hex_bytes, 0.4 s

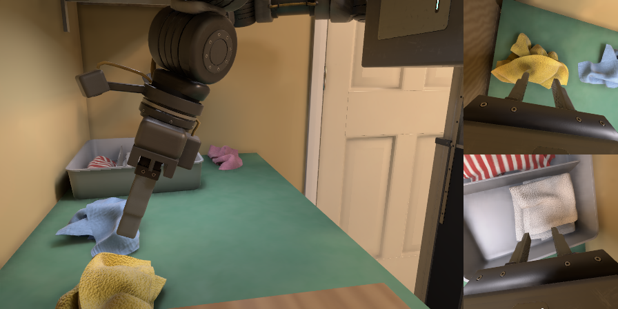R -194 163 1009, -28 94 19, -20 -25 95, 42. L -118 163 369, -37 93 -7, -18 0 98, 47. Base. Camera 301, 0 24 97, 100 0 0

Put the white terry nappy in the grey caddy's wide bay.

8BBAB09F283E82A81D9C380080080080080080092F800800800
